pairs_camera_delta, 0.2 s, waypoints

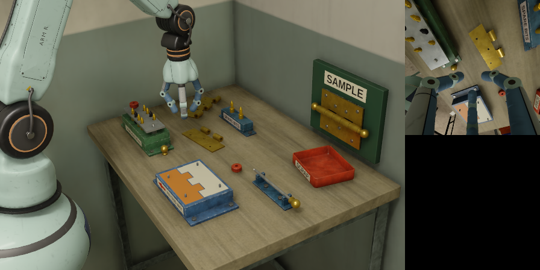R -50 -68 1364, 6 87 49, 90 16 -41, 38, tips 0 -27 146, 24 14 147, -24 13 146. Base. Camera 728, -6 -87 -49

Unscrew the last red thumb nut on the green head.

position x=-100 y=-43 z=+90 rotation rx=+2.0 ry=+25.2 rz=+14.5 grip=+1 thumb thumb_x=+0 thumb_y=-1 thumb_z=+0 index index_x=+0 index_y=+0 index_z=+0 middle middle_x=+0 middle_y=+1 middle_z=+0 | base forward=+0 left=-1 turn_left=+0.1
